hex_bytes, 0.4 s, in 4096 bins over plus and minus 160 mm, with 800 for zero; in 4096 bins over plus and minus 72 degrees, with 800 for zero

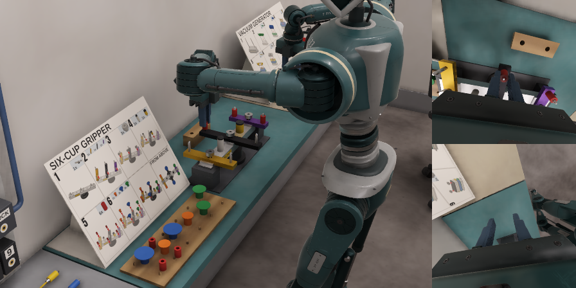R 260 855 1947, 1 100 0, 79 0 -61, 39. L -39 909 1699, 0 100 -1, 48 1 88, 17. Base. Camera 1027, 0 50 86, 100 0 0

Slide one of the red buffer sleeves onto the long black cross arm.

800800800800800800A5D800801845800800800FFF800800800
